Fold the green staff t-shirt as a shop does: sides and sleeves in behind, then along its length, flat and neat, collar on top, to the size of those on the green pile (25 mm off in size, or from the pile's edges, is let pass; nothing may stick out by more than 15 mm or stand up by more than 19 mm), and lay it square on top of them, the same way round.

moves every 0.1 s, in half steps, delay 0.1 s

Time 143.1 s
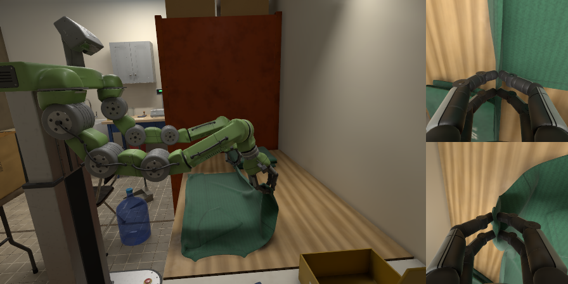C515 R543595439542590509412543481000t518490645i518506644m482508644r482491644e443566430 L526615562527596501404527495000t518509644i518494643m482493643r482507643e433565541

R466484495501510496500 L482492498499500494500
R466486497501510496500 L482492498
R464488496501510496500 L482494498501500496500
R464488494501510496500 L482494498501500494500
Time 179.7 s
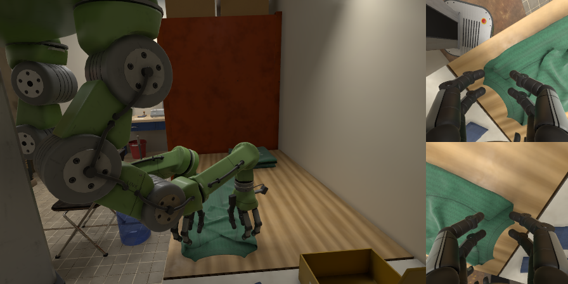C515 R518619408498600503544503410043t519470647i518529647m482529647r482471647e464559352 L473618405501600503545497589042t518529647i518471647m482471647r482529647e396565407

R501520496504502501500 L505522497502502498500
R500520498504502501500 L502520498503500497500
R500520498 L500520498503500497500
R498518498502502500500 L498518498502500498500
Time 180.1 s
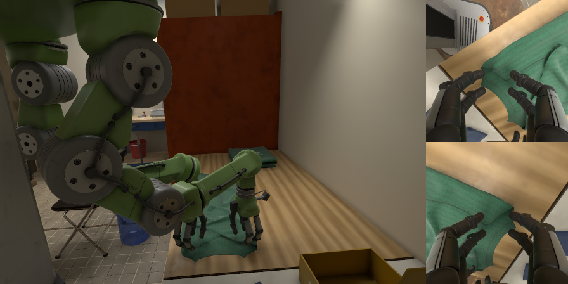C515 R518623408497600505542505410043t519470647i518529647m482529647r482471647e464560352 L474623405502600504546495589042t518529647i518471647m482471647r482529647e396566407

R498516498 L498518500
R498516500 L498518500
R498516500 L500516500
R498514500 L498514500
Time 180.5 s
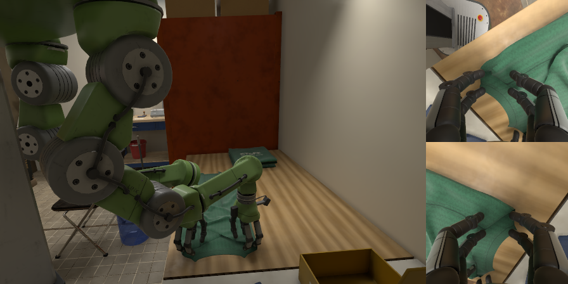C515 R518627408497600505542506409043t519470647i518529647m482529647r482471647e464561352 L475627405502600505546494589042t518529647i518471647m482471647r482529647e396567407

R498512500 L498512500
R498510500 L498510500
R496508499 L498506500
L496506499
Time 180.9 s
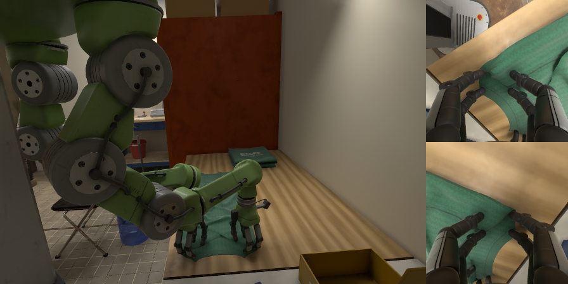C515 R518630408497600505542506409042t519470647i518529647m482529647r482471647e464562352 L475630405503600505546494589042t518529647i518471646m482471647r482529647e396568407

R498504500
hold
hold
R496504499t500503500i500498500m500498500r500502500 L498506502t500498500i500501501m500501500r500498500
R496506501t500506499i500493499m500493499r500508499 L500506502t500495499i500506499m500507499r500493498
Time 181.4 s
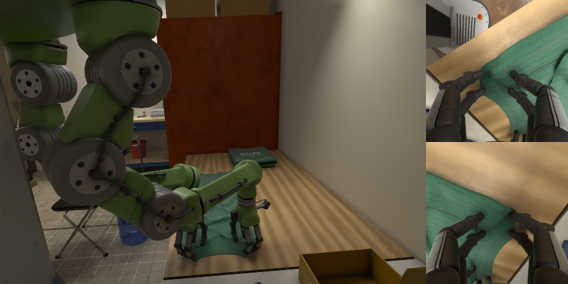C515 R518630408498600505542506409042t519471647i518529647m482529646r482471647e464562352 L475630405503600505546494589041t518529647i518472646m482471646r482529647e396568407

R495506503t500513496i500482495m500482495r500518495 L499506504t500488497i500516496m500517496r500482495
R497506503500500500500t500520493i500472490m500472490r500529489 L499506504t500481494i500527491m500527491r500473490
R497504503t500521492i500471488m500472489r500529488 L499506504t500478492i500530488m500529488r500471488
Rt500514496i500482493m500482494r500518493 L499502504t500484494i500520492m500520492r500481492
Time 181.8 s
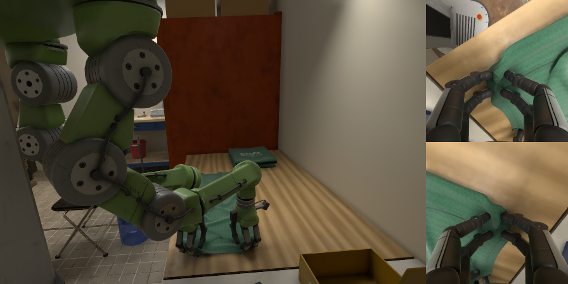C515 R518631409498600505542506409002t519488642i518506640m482506639r482494639e464562352 L475631405502600505546494589005t518514642i518492640m482492641r482508640e397568407

R498500502t500506500i500494500m500494500r500505500 L500500502498500500500t500492499i500508499m500509498r500491499
R498500502t500503501i500498502m500498502r500501502 L500502502t500496500i500502501m500505500r500495500
R496500501498500500500t500501501i500500502m500501502r500499502 L500502502t500498501i500501502m500503501r500497501
R495502503t500501501i500501502m500502502r500499502 L500502502i500500502m500502501r500499501
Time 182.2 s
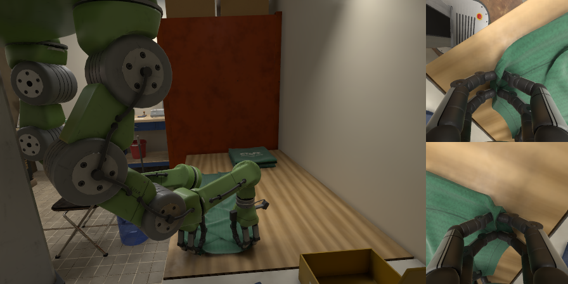C515 R517630409498600505542505409003t519488644i518508643m482507643r482493642e464562352 L475630406503600504546495589004t518512644i518492643m482491643r482508643e397568407

Rt500499501i500502502m500503502r500497502 L499502504t500500501i500499502m500500501r500501502
R497502503t500496503i500508504m500508504r500491504 L499504504t500499501i500500501m500501500r500499501
R497502503t500494503i500508503r500490504 L499504504i500501500
R497504503498500500500t500497502i500505502m500504502r500494503 L499504504t500497500i500503499m500503499r500497499
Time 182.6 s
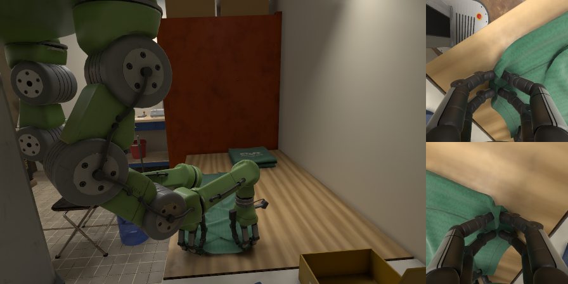C515 R517630410498600505542505409010t519487646i518513646m482512646r482486646e464562353 L476630406503600504546495589005t518511645i518490644m482491644r482508644e397568407

R495506503t500500501i500497500m500498500r500502500 L501504506t500494498i500508497m500508497r500493497
R495506503t500504499i500490497m500492497r500510497 L501506506498500502500t500493498i500511496m500510496r500490496
R495506503t500510496i500482493m500483493r500517493 Lt500489496i500517493m500516493r500484493
Rt500515493i500475488m500476488r500524488 L499504504t500487494i500520490m500520490r500481490
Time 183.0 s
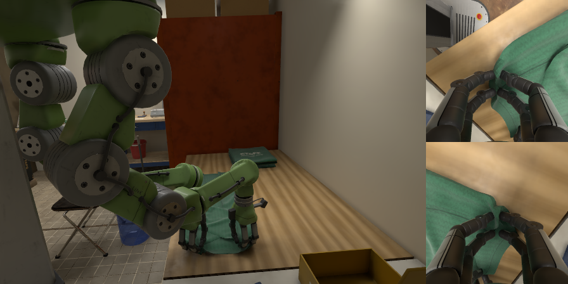C515 R517630411499600504542504409002t519490645i518508645m482506644r482493644e465562353 L476630407502600503546496589003t519509644i518491644m482491644r482508644e398568407

R497504503t500515493i500477488m500479489r500521489 L499504506t500483491i500526486m500526486r500475486
R495504503498500500500t500517491i500475485m500477487r500523486 Lt500482490i500527485m500527484r500474484
Rt500519490i500472483m500475485r500526484 L499504504t500481490i500528484m500528483r500473483
R496504501t500520490i500471483m500474484 L501504504r500472483
